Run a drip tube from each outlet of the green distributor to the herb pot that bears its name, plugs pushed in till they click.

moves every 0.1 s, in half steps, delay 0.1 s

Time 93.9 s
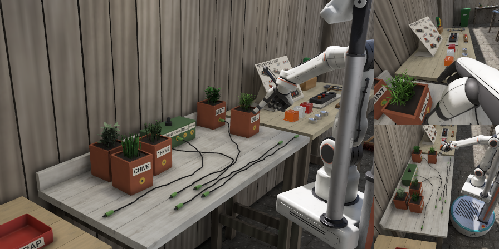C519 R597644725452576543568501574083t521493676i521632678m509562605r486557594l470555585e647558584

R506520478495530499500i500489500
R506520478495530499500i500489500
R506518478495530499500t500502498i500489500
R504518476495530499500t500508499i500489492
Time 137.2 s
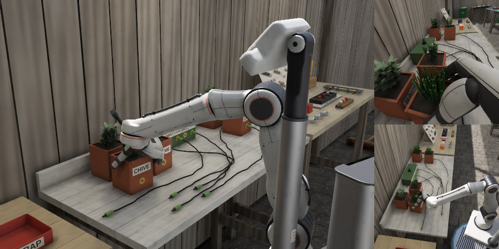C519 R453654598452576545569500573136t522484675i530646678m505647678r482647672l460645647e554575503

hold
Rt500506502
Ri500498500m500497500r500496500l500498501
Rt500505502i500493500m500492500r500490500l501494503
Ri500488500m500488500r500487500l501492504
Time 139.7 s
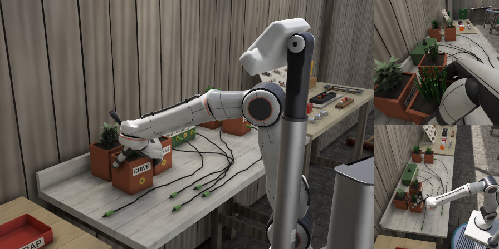C519 R452654598453575546569499573107t523496678i529624678m505625678r482625673l461625655e553575503

R503474501502500499500
R502462499503500498500t496542502m501486498
R499450494505500497500t501545502i501475498m501487498r501494500l501497501
R482446478
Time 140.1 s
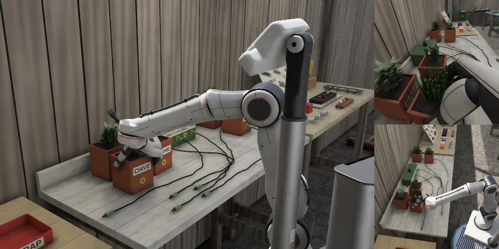C519 R452653598455576547569497572106t517497678i528624678m504625678r481625673l459626655e553576503

R465450461503498501500
R449448442503494501500t506543502r501494500l502495501
R441458433500494500500
R436470429498494501500
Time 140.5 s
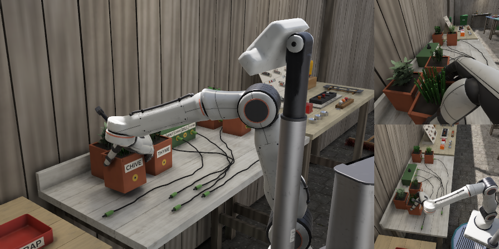C519 R443646589455575548567494574105t516498678i529625678m504625678r481626673l459627654e550576502

R432484433498494501500
R425484449499494503500
R420480471499494503500
R419478504498494501500
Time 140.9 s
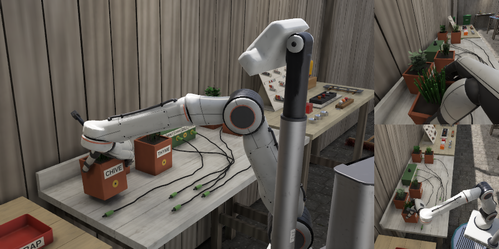C519 R427646577453575546565494576105t516498678i529625678m504625678r481626673l459627654e540579501

R423478535
R425476554499496503500
R426476559
R433474556500496504500
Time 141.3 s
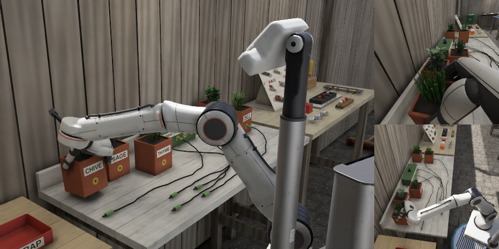C519 R409647584453576544564494577105t516498678i529625678m504625678r481626673l459627654e524589505

R440474552
R455476538
R472480526502498503500
R487486513
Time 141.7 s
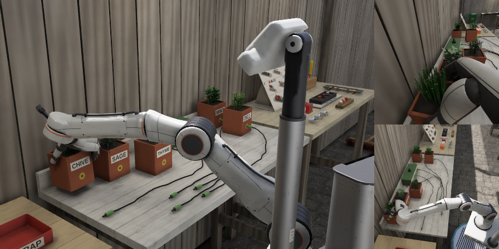C519 R396647594452576544563495578105t517499678i529625678m504626678r481626673l459627654e510602511

R499492505
R504498500
R506500499
R508500498
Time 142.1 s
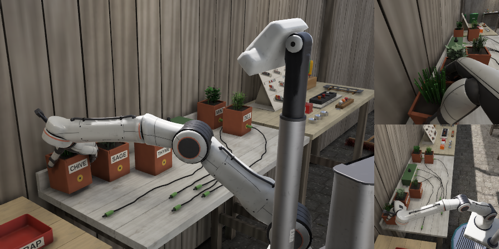C519 R394651596451575544562494578105t516499678i529625678m504626678r481626673l459627654e508604512

R508500498
hold
R506496499
hold
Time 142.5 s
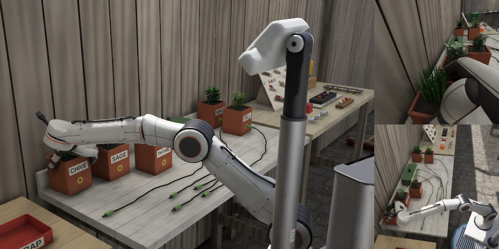C519 R394652596450574545562494578105t517499678i529625678m505626678r481626673l459627654e509604512

hold
R501506502t504532503i500481500m501490499r501496500
Rt501511502i500494500m500497500r500499500l500499500
R503502501t500499500i500501500m500501500r500501500l500501500
Ri500501500m500501500r500501500l500501500
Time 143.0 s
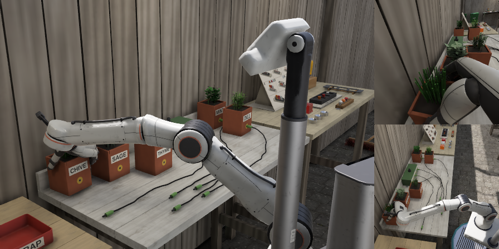C519 R394652596450574545562494578108t516497678i528626678m504627678r481627673l458628654e508604512

R504500500t502500500i501501500m500501500r500502500l500504499
R507510496496500498500t501499500i500502500m500502500r500503500l501502500
R515506491494500501500t501495499i500507500m500507500r500507500l502502500
R526500485493500504500t503491498i500517500m501517500r501515500l501510495
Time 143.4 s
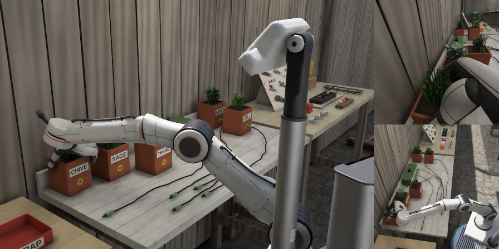C519 R394652596450575544562495578113t517494677i529628678m504629678r481630673l459632653e508604512

R537486476495500503500t504490498i501512501m501516500r501514499l501512494
R543476467496500500500t503494498i501506500r501510499l501510495
R549468461i501503499l500509496
R553468459497500499500i500503499r500502500
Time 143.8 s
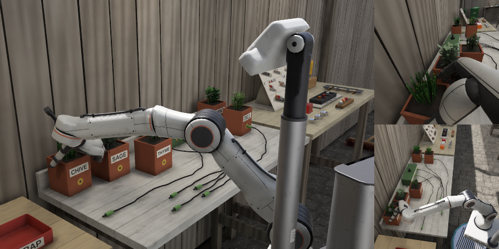C519 R402648590448575541562499578136t521485675i530642679m505646678r482646673l461639650e516596509

R556468457t500499500
R555468460t500501501
R534480475t500502501
R514494492
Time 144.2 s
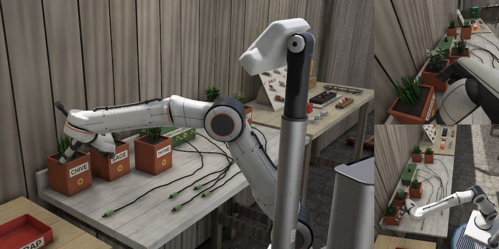C519 R413642581448575541562500579136t521485675i530644678m505646678r482647673l460645647e528586504

hold
hold
hold
hold
R502494499
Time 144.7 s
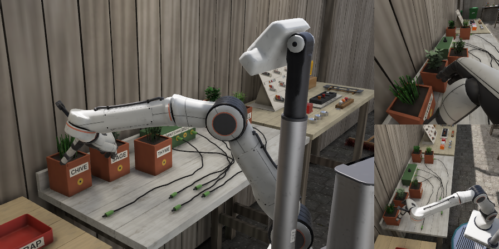C519 R413642581449576541562500578136t521486676i530644678m505646678r482647673l460645647e529585504

hold
hold
hold
Rm500499500
Ri498503499m500476497r500488501l500498501
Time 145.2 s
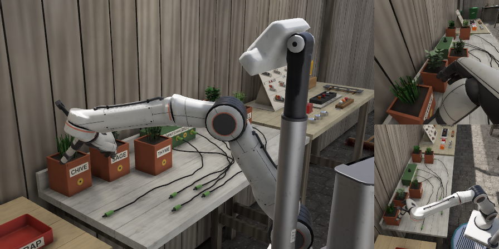C519 R413642581449576541562500578136t521486676i530644678m505646678r482647673l460645647e529585504

Rt500499500i495504499m501438478r500449493l501475508
Rt500498499i493504498m503425444r502421462l507430497
Rm503450437r504431428l510415459
Rm502482456r503467439l507447434
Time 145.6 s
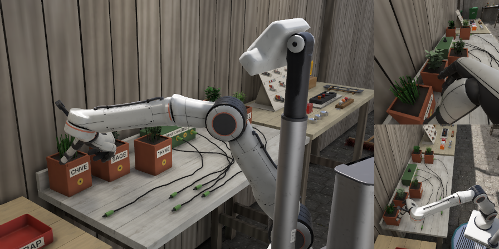C519 R413642581449576540562500578102t521485675i523646677m507570636r483573646l465588650e529585504

Ri499502499r501494469l502484448
Rt500499500m500499494l500501481
Rr501500497l501500497
R506498499500498500500t500510502i499497501r500501495l501501496
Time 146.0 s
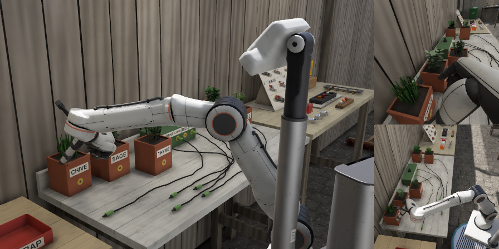C519 R413642581449576541562500578098t521484675i522644678m508562606r486556599l469554589e529585504

R516498492501484497500t500516502i500492501
R527500484502470496500i500490500
R534504479501464495500t500510500i500492499r500500499
R533508480499464494500t500509500
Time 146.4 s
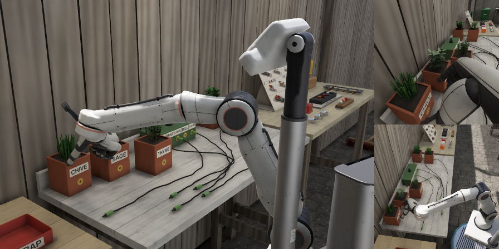C519 R416642578445577534550498587076t521500677i521632680m508562605r486557594l470555585e536581503

R531510482499464494500t500510499i500494499
R531510482500464496500t500509500i500489500
R531512482501464495500t500510500i500488500
R531514482501466495500t500510499i500488500
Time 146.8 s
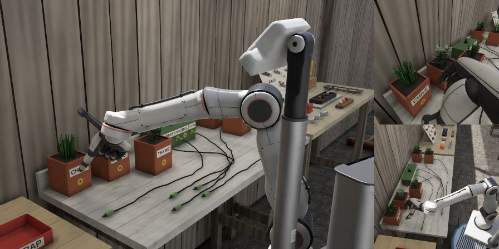C519 R422645573441579518524496597059t521512677i521622678m508562605r486557594l470555585e551576501

R531518482499466494500t500509496i500488492
R529518483499466494500t500508492i500488485
R527520484500464493500t501509485i502489481
R529522483500464493500t501507486i502491487
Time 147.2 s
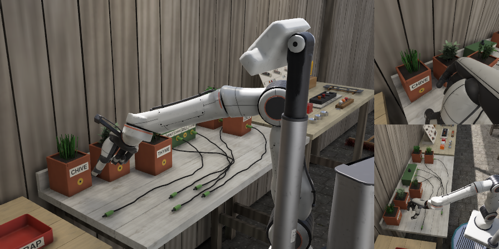C519 R428650569443582503498495600037t522525670i522605666m508562605r486557594l470555585e562573499

R527522484500466496500i501497494
R526522485500468496500t501506493i500498499
R524520486500470496500t501510494i498504509m500500499r500500499l500500499
R522518487500474496500t502517493i500493507m500500496r500501496l500501497
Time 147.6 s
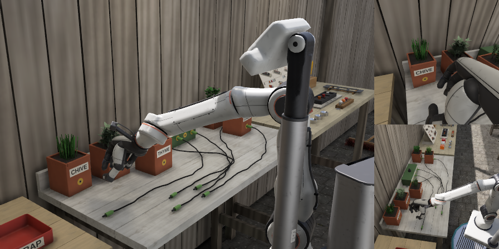C519 R433655564448584489473495596026t523533656i523599657m508562605r486557594l470555585e568572497

R519518489500476496500t500500499i500499496m500500501r500501500l501500500
R516520488500476496500i501502492r500500501l500500501
R516518488500478496500i500504495
R518518487500478496500t501500500i500496498
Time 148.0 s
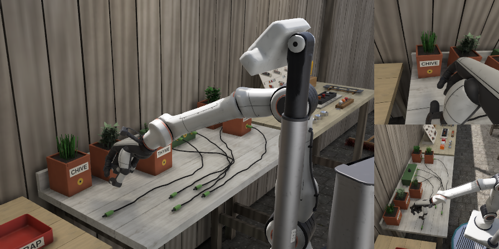C519 R437660561453586481455496589022t523537654i523600657m508562605r486557593l470556584e570572497

R518520487501476497500t500499501i500497500
R516522488501476497500i500499500l501500500
R517528485500472496500
R520532483500470496500
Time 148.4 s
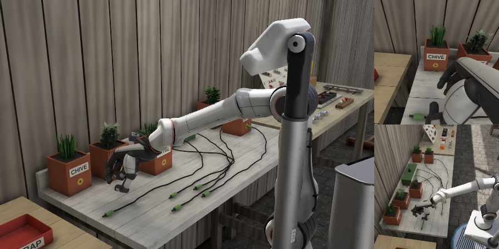C519 R441665558460588474440497580023t524535655i524597656m508562606r486557593l470556584e570572497

R522536482500468496500
R520534483500470496500
R513520490499482498500
hold
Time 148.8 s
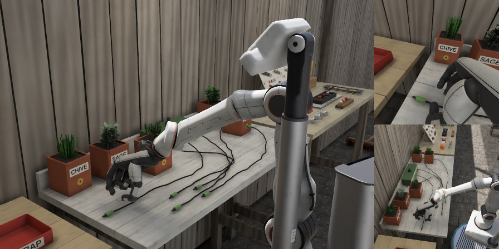C519 R446673554470589466425499566023t524535655i524598656m508562606r486557593l470556584e567573500

hold
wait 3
R502500499
hold
hold
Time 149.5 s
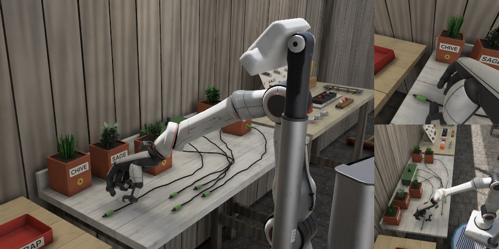C519 R446673554470589465424499565023t524535655i524598656m508562606r486557593l470556584e566573500

hold
R491516485503500501500t500504500i500497500
R479534468504500502500t501506500i501495500
R475542466502500503500
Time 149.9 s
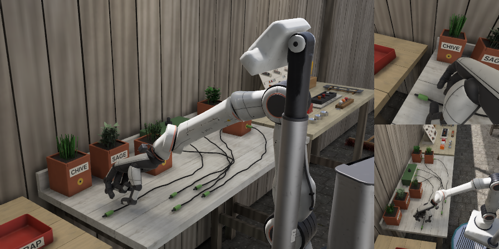C519 R444675552470589466424499565020t524537655i524596656m508562606r486557593l470556584e566573501

R482538474502502503500i500496500
R492530486
R501522495t500499499i500498499
R503512501t501507496i502490496m500500497r500500497l500500498
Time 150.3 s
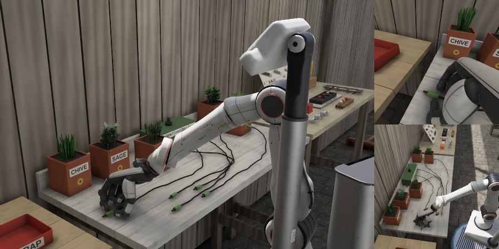C519 R440683547468589468424497565014t525542654i524592657m508562606r486557593l470556584e562573502

Rt500515494i503482492m500499495r500500496l501500496
Rt500517495i503483493r500500496
Rt497493504i498509504m500501503r500500503l500500502
Rt498489506i498509506
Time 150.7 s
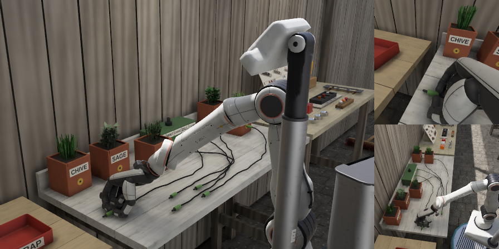C519 R441684547468589468424497565000t526551650i526580652m509561601r486557590l470556581e562573502

Rt498494504i499502503m500501502r500500502l500500502
R503504498t499499501i500495499m500500497r500501497l501501498
Rt499503500i501493498m500500495r500500496l501501496
Rt499503500i501494499m500500495r500500496
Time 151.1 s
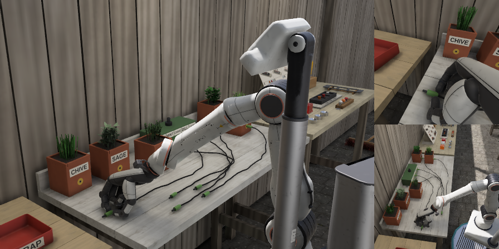C519 R441684547468589468424497565003t526548652i526584655m509561602r486557591l470556582e562573502

Rt499503500i501495499m500500496r500500496l500500497
Rt499504500i500496499m500500496r500500496l500501497
Rt499501501i500499500m500501497r500501497l500501497
Rm500501499r499502498
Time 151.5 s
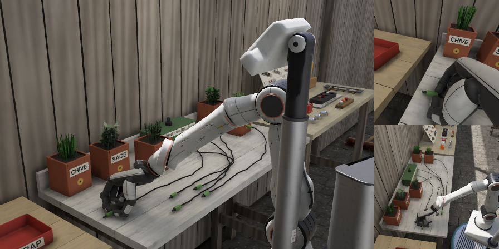C519 R441684547468589468424497565000t526550652i526579655m509562596r486557586l470557578e562573502

Rt499501501i500499500m500500501r499501500l501500500
Rt499502501i500498500l501499501
Rr500500501
Rm500500501
hold
R500498500l500500501
R500486500
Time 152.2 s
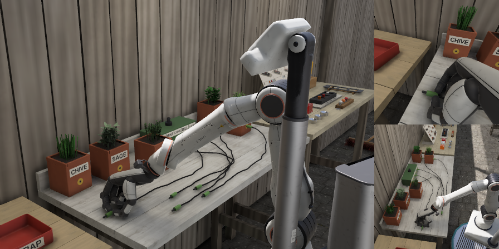C519 R441684547468589468424497565000t526550652i526579655m509562597r486558586l470557578e562573502

R500466500t499503500i501497499
R500448500l501500500
R498448504500508500500t500504499i500496499m500501499r500501499l501500499
R495462510500518500500m500501498r500501498l501501498
